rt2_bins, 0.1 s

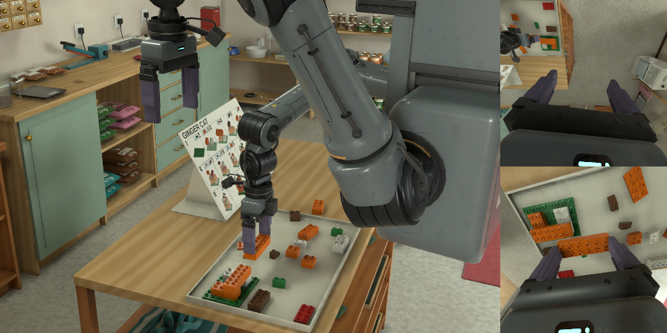R 450 -82 116, 0 0 -100, 15 -99 0, 89. L 440 230 533, 0 0 -100, 0 100 0, 94. Base. Camera -202 997 831, 49 -78 -38, -85 -53 0

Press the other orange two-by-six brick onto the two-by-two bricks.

0 137 145 127 128 128 128 41 128 128 128 128 128 128 0 128 128 128
